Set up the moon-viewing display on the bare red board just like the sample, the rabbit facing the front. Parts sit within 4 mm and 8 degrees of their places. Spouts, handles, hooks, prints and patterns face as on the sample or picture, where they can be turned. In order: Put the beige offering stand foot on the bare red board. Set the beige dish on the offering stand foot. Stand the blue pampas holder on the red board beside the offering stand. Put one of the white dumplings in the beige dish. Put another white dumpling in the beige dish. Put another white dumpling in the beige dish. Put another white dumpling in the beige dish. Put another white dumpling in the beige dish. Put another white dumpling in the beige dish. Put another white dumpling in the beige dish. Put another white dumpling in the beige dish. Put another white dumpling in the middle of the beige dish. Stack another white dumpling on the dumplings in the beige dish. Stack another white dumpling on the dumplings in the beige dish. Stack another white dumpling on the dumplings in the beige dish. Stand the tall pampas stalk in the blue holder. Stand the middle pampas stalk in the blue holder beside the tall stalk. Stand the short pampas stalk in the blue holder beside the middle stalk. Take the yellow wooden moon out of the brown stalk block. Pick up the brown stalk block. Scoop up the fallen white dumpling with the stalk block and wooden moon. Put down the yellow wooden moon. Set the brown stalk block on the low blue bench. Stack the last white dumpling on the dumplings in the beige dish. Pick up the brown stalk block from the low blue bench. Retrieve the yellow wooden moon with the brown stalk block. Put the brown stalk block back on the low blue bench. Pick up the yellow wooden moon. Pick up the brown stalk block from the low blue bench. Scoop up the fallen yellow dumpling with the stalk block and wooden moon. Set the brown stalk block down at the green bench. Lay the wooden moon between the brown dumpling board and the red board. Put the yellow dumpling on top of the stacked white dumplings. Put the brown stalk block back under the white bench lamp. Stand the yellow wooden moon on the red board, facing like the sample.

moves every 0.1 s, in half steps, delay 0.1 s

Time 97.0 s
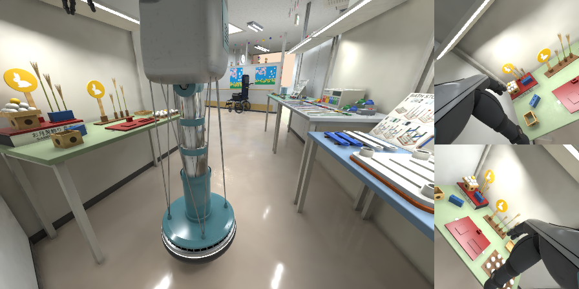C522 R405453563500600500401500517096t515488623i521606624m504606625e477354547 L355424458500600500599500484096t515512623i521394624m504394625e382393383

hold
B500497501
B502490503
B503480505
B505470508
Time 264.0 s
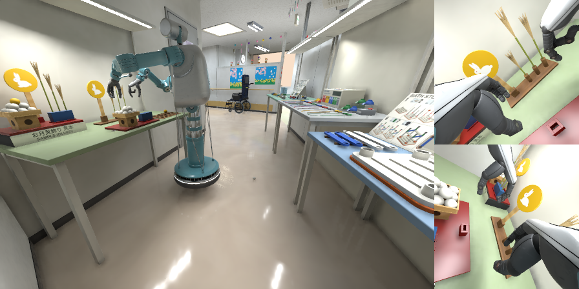C522 R329524591500600500410500456024t515520624i515574625m507543574e373507664 L314521549500600501594500466054t515488624i521419626m504419625e382474482

R560542514500476500500 L472432537509498496500t500489500i500511500m500511500
R568548516500472498500 L464422548511498496500t500497500i500506500m500504500
R568546516500474498500 L458426555513498496500t500497500m500503500
R553534513500480500500 L453440562513498496500t500499500i500502500m500501500
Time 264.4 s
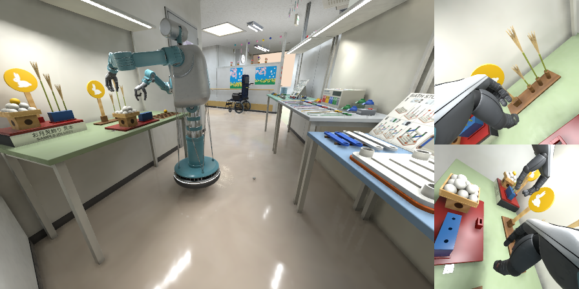C522 R340532594500600500418500443024t515520624i515574625m507543574e379512672 L308508556503600508595500467027t515475624i521433626m505432625e376470488

R533522509500486500500 L452458564511498496500t500493498i500506498m500503499
R514510503 L462478549509498498500t500499500i500501500m499500500
R504504501 L473492535506500499500t500499500i500498500
L475500534506500499500m500500501e481494533
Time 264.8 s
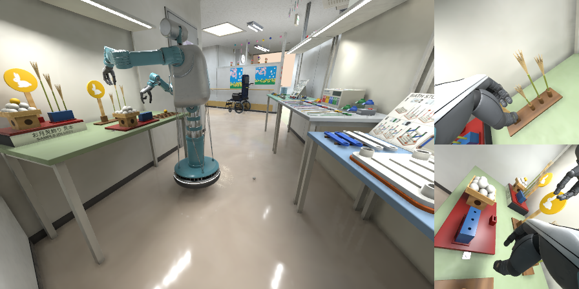C522 R348537596500600500424500435024t515520624i515574625m507543574e384514678 L299498569506599516595500469021t515471624i521437625m504434625e367467500

L469508543506498499500
L456522558509498498500
L447536569511498496500
L449548569513498496500
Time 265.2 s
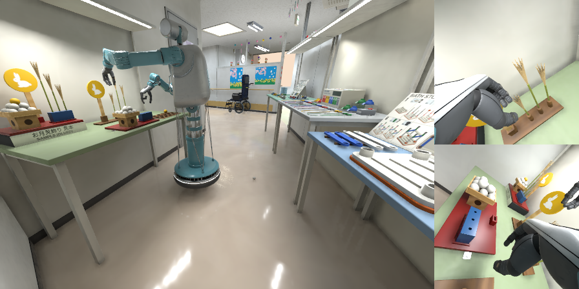C522 R349537595500600500424500435024t515520624i515574625m507543574e384515678 L292500578507598521595500469024t515473624i521433625m504434626e362467509

L455552560513498498500
L469546543508498500500
L481530525504498501500
L492516511502500500500
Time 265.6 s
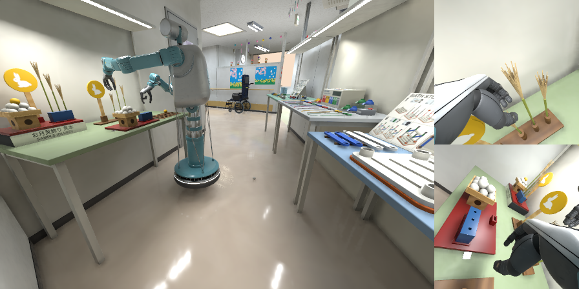C522 R348537596500600500424500435024t515520624i515574625m507543574e384515678 L283510591509595529595500470023t515472624i521433625m504434626e359472525

L497506504502500500500
hold
hold
hold
